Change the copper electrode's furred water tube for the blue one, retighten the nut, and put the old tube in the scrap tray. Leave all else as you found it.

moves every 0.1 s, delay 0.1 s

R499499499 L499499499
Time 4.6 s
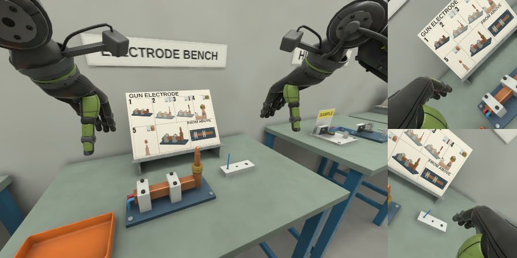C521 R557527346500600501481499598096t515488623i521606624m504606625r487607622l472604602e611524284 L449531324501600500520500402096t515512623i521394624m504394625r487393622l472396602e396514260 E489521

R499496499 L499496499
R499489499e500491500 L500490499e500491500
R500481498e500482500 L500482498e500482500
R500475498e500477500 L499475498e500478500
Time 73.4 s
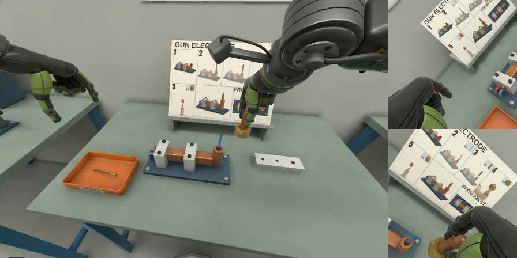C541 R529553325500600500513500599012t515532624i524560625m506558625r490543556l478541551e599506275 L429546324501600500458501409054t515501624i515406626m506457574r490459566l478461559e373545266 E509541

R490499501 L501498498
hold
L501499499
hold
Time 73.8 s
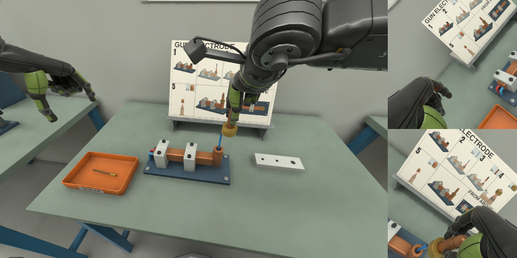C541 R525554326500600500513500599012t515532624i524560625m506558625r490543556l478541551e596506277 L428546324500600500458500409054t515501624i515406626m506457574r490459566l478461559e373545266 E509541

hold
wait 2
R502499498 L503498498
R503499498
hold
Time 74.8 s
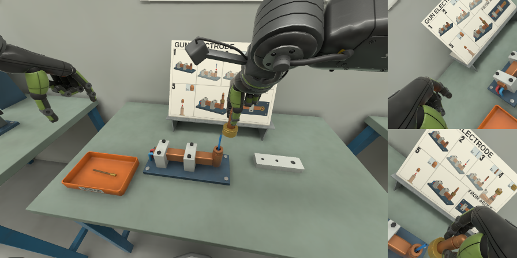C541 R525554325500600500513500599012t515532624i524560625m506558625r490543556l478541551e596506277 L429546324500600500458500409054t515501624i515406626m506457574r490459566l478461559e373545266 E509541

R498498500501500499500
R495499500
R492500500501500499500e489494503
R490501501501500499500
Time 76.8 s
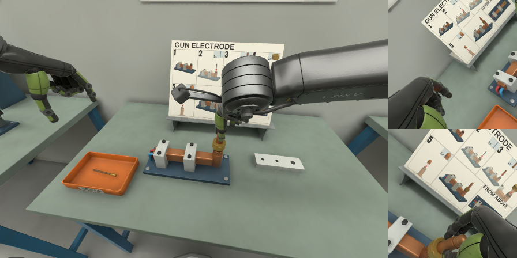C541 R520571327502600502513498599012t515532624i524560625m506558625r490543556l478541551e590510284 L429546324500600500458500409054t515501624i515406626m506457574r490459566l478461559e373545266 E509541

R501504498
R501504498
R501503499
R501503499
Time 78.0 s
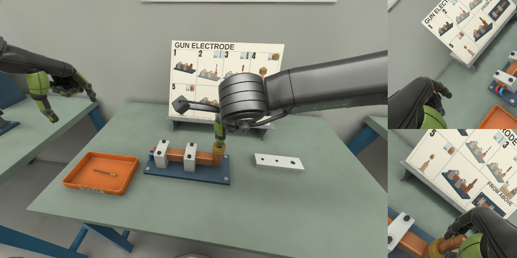C541 R520575327503600502513498599012t514532624i523560625m506558625r490543556l478541551e589511285 L429546324500600500458500409054t515501624i515406626m506457574r490459566l478461559e373545266 E509541

Rt500498500i500503500m500503500
Rt500496500i500504500m500505500
Rt501487500i500514500m500517500r500500503l500500502
Rt501485500i500515500m500517500r500499504l500499503
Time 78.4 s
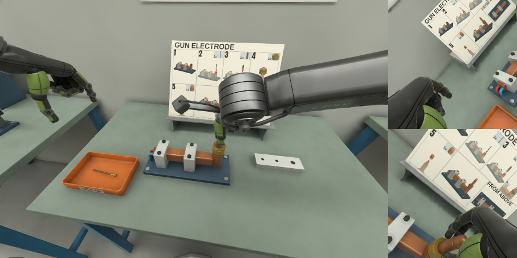C541 R520575327503600502513498599026t514526624i523566625m506566625r490542557l478541551e590510285 L429546324500600500458500409054t515501624i515406626m506457574r490459566l478461559e373545266 E509541

Rt501490500r500498507l501498506
Rt500496500
Rr500500503l500500503
Rr500500502l500500502
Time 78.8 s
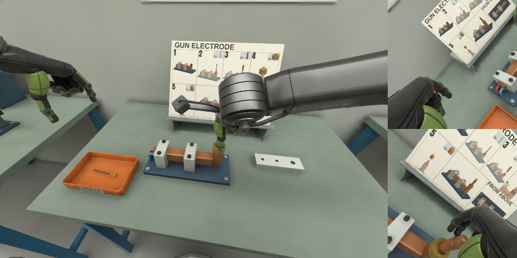C541 R520575327503600502513498599047t515515624i523578625m506578625r490541564l478540558e589510285 L429546324500600500458500409054t515501624i515406626m506457574r490459566l478461559e373545266 E509541

Rr500500502
hold
Rr500500502l501500501
R501499499500498501500
R501499499500495501500
R501500498500493500500
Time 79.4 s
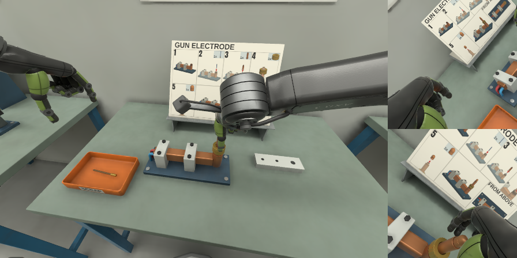C541 R520575327502600502510498600047t515515624i523578625m506578625r490541566l479539559e591511285 L429546324500600500458500409054t515501624i515406626m506457574r490459566l478461559e373545266 E509541

R501501498500491501500
R502501499499489501500
R502501499499488501500
R501501499499487501500
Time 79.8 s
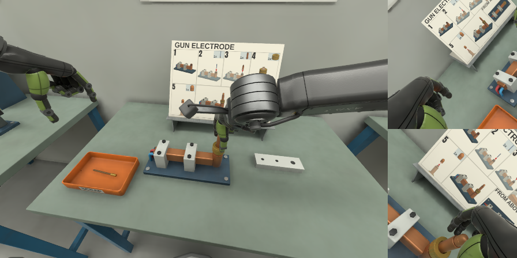C541 R520576326501600501494499600047t515515624i523578625m506578625r490541566l479539559e596514284 L429546324500600500458500409054t515501624i515406626m506457574r490459566l478461559e373545266 E509541

R501504498499488501500
R501507498500489501500
R501510499500488501500
R501512500500485500500
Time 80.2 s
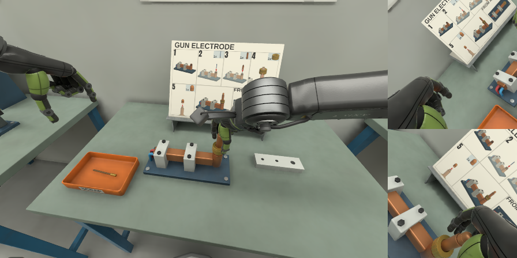C541 R520579326500600500476500597047t515515624i523578625m506578625r490541566l479539559e601519283 L429546324500600500458500409054t515501624i515406626m506457574r490459566l478461559e373545266 E509541

R501512499500486500500
R501510499500489500500t500504500i500497500m500497500
R501505499500493501500t500505500i500496500m500495500
Rt500505500i500496500
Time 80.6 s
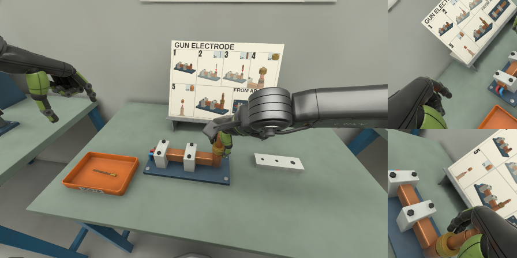C541 R520583326500600500460500591042t515518625i523575625m506576625r490541566l479539559e604523283 L429546324500600500458500409054t515501624i515406626m506457574r490459566l478461559e373545266 E509541

R501499499t500505500i500496500m500495500
Rt500504500i500496500m500495500
Rt500501500i500499500m500499500
Rt501512497i500495499m500496498r500500499l500500499
Rt502527492i499488497m500489496r500500497l500500497
Rt504536486i498482495m500484494
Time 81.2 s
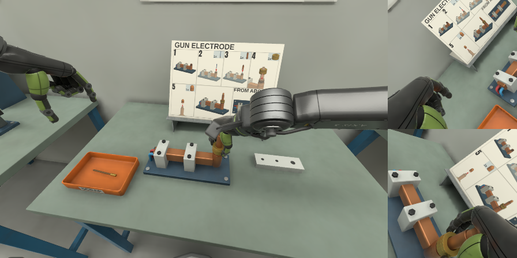C541 R520584326500600500459500591032t515524624i524571625m506571625r490541565l479539558e604524283 L429546324500600500458500409054t515501624i515406626m506457574r490459566l478461559e373545266 E509541

Rt503533488i498483496r500500497l501500497
Ri498482496m500484495r500500497
Rt503529490i498484496m499486495r500500497l500501498
Rt503526492i498486497m499488497r500500497l500500498
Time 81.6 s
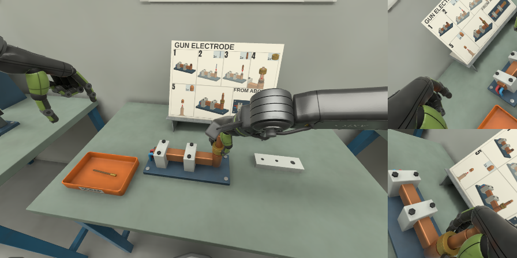C541 R520584326500600500459500591031t515525624i524571625m506570625r490541562l479540555e604524283 L429546324500600500458500409054t515501624i515406626m506457574r490459566l478461559e373545266 E509541

R500499499500501500500t502519495i499490498m500491498r500500497l500500498
R501499499501510500500t502513497i499493498m501495498l500501498
R501499499500521500500t502510498i499495499m500496499r500501497l500501498e483488506
R500499499500536499500t502508499i499496499m500497499
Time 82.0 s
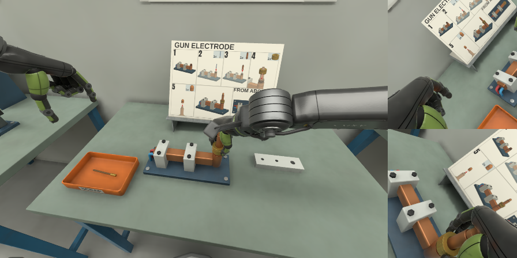C541 R520583326500600501469499595032t515524624i524571625m506570625r490540558l479541553e601521284 L429546324500600500458500409054t515501624i515406626m506457574r490459566l478461559e373545266 E509541

R501499499500548499500t502509498i499495499m500496499l500501499
R501499499500554500500t502515497i499492499m500494498r499501499e449481517
R501499499500556500500t502516496i499492498m500493498
R501499499500557499500t503517496i499492498r500502499
